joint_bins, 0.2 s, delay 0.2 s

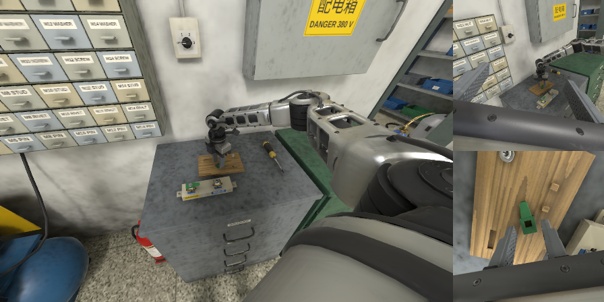R joints 81 47 -101 74 -91 72 114, 514 -313 34, 0 0 -100, -100 -8 0, 37. L joints 38 54 27 117 -55 81 -32, 331 255 512, 38 -92 -7, -87 -33 -37, 110. Torso joints 469. Base. Head -37 40. Camera 108 -51 502, 61 -46 -64, -60 -80 0

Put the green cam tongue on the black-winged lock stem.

128 128 128 128 128 127 128 85 128 128 128 128 128 128 128 255 128 128 128 128 128 128
